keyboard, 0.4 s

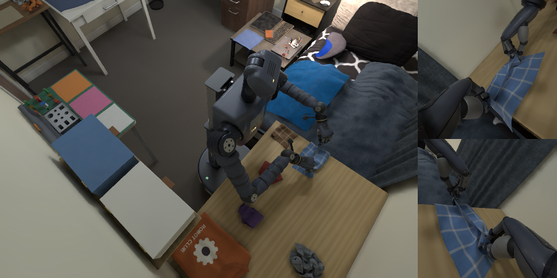R 556 1294 447, 31 95 -3, 95 -31 -11, 0, tips 14 45 123, 22 51 126, 5 50 126, -13 47 122, -28 49 110. L 667 1291 599, 10 95 -29, -28 30 91, 0, tips 16 -56 119, 21 -62 128, 5 -43 120, -12 -48 122, -27 -49 109. Base. Camera 1310, -3 90 44, 100 3 0

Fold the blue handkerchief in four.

R> a16 w13 l1 L> a16 f1 w12 k1
